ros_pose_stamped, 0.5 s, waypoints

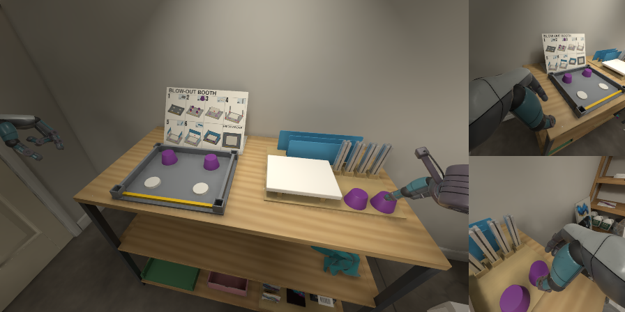R 547 -595 96, 50 5 -86, 11 -99 0, 69, tips 21 13 153, 30 103 155, 5 103 154. L 825 523 190, -28 -50 -82, -88 48 1, 25, tips 21 -26 154, 22 -90 155, 9 -54 93. Base. Head -9 36. Camera 233 -13 532, 80 -12 -59, -15 -99 0
right_pose: {position: {x: 0.5471, y: -0.5950, z: 0.0957}, orientation: {x: -0.963, y: -0.054, z: -0.262, w: 0.013}}
right_gripper: {position: 0.0690}
right_thumb: {thumb_x: 0.0213, thumb_y: 0.0133, thumb_z: 0.1531}
right_index: {index_x: 0.0296, index_y: 0.1026, index_z: 0.1550}
right_middle: {middle_x: 0.0054, middle_y: 0.1028, middle_z: 0.1543}
left_pose: {position: {x: 0.8250, y: 0.5229, z: 0.1895}, orientation: {x: 0.488, y: -0.820, z: 0.151, w: 0.258}}
left_gripper: {position: 0.0253}
left_thumb: {thumb_x: 0.0212, thumb_y: -0.0263, thumb_z: 0.1536}
left_index: {index_x: 0.0222, index_y: -0.0896, index_z: 0.1546}
left_middle: {middle_x: 0.0088, middle_y: -0.0545, middle_z: 0.0929}
base: {forward: 0.0000, left: 0.0000, turn_left: 0.000}
head: {pan: -0.150, tilt: 0.629}

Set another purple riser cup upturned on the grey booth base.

right_pose: {position: {x: 0.5728, y: -0.5908, z: 0.0437}, orientation: {x: -0.962, y: -0.055, z: -0.266, w: 0.012}}
right_gripper: {position: 0.0692}
right_thumb: {thumb_x: 0.0215, thumb_y: 0.0136, thumb_z: 0.1536}
right_index: {index_x: 0.0296, index_y: 0.1025, index_z: 0.1550}
right_middle: {middle_x: 0.0053, middle_y: 0.1027, middle_z: 0.1543}
left_pose: {position: {x: 0.8250, y: 0.5228, z: 0.1895}, orientation: {x: 0.488, y: -0.820, z: 0.151, w: 0.258}}
left_gripper: {position: 0.0254}
left_thumb: {thumb_x: 0.0210, thumb_y: -0.0266, thumb_z: 0.1537}
left_index: {index_x: 0.0218, index_y: -0.0896, index_z: 0.1548}
left_middle: {middle_x: 0.0083, middle_y: -0.0545, middle_z: 0.0929}
base: {forward: 0.0003, left: 0.0000, turn_left: 0.000}
head: {pan: -0.153, tilt: 0.629}
